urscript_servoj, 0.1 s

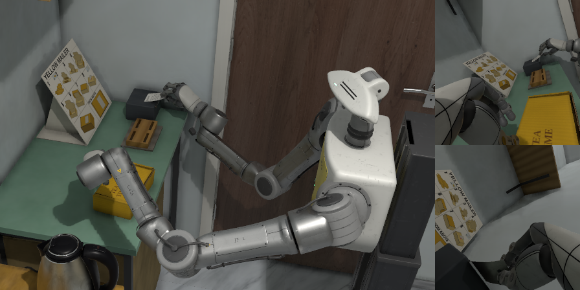R joints 22 9 41 75 -61 12 43, 703 -621 104, 77 -52 -36, 43 0 90, 0, tips 18 44 134, 26 56 136, 6 58 135, -11 44 68. L joints 65 25 -42 74 86 -56 -16, 759 -50 137, -4 -37 -93, -45 84 -31, 22, tips 15 -32 134, 25 -70 135, 7 -70 135, -11 -44 71. Torso joints 617. Base. Camera 273 1370 1347, 9 -81 -58, -98 -16 8
servoj([0.3876, 0.1642, 0.7145, 1.3165, -1.0653, 0.2099, 0.7580]) # right
rq_move(255) # right
set_thumb([0.018, 0.044, 0.134]) # right
set_index([0.026, 0.056, 0.136]) # right
set_middle([0.006, 0.058, 0.135]) # right
set_ring([-0.011, 0.044, 0.068]) # right
servoj([1.1260, 0.4440, -0.7351, 1.2909, 1.5073, -0.9704, -0.2727]) # left
rq_move(201) # left
set_thumb([0.015, -0.032, 0.134]) # left
set_index([0.025, -0.070, 0.135]) # left
set_middle([0.007, -0.070, 0.135]) # left
set_ring([-0.011, -0.044, 0.071]) # left
set_torso([0.617])
set_base([0.000, 0.000, 0.0000])

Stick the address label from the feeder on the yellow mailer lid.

servoj([0.2747, 0.2688, 0.5274, 1.4622, -1.0849, 0.0284, 0.9607]) # right
set_thumb([0.018, 0.053, 0.131]) # right
set_index([0.025, 0.052, 0.134]) # right
set_middle([0.006, 0.053, 0.133]) # right
set_ring([-0.011, 0.044, 0.066]) # right
set_index([0.026, -0.070, 0.136]) # left
set_middle([0.007, -0.070, 0.136]) # left
set_ring([-0.011, -0.044, 0.072]) # left
set_base([0.000, 0.000, 0.0003])
